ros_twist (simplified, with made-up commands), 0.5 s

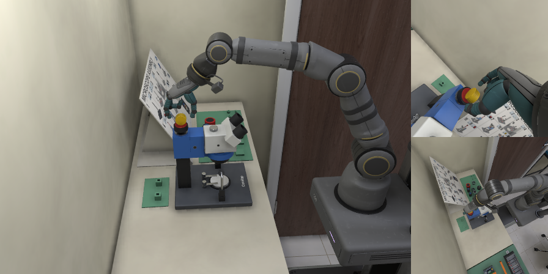R 587 -82 1093, 0 -10 -99, 100 -2 0, 33, tips 13 8 104, 13 70 105, 5 37 62. Base. Camera 559 763 1597, -4 -82 -57, -100 6 -2

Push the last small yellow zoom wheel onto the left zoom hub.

twist: {linear: {x: 0.001, y: 0.001, z: -0.023}, angular: {x: -1.45, y: 0.02, z: 0.00}}
gripper: {position: 0.025}
thumb: {thumb_x: 0.000, thumb_y: 0.010, thumb_z: 0.000}
index: {index_x: 0.001, index_y: -0.009, index_z: 0.000}
middle: {middle_x: 0.000, middle_y: 0.000, middle_z: 0.000}
cmd_vel: {linear: {x: 0.000, y: 0.000}, angular: {z: 0.000}}
